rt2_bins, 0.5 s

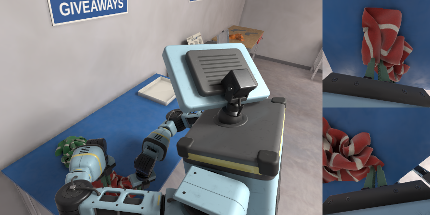R 350 50 816, 13 -7 -99, -53 -85 -1, 7. L 477 139 860, -21 2 -98, -8 -100 -1, 10. Base. Camera 19 555 1694, 38 -74 -56, -86 -50 8

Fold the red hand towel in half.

0 129 127 128 128 128 128 245 129 125 128 128 128 128 255 128 128 128
